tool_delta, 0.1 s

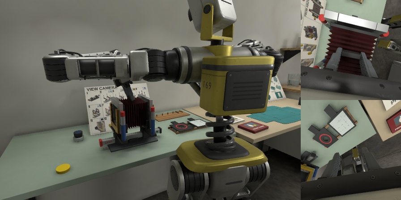R 352 188 1107, 0 94 -34, 100 0 0, 54. L -102 197 850, 31 94 15, 44 0 -90, 43. Base. Camera 450, 0 24 97, 100 1 0

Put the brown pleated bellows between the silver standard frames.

R501499502500501499500 L500500501500500500516 B500500500
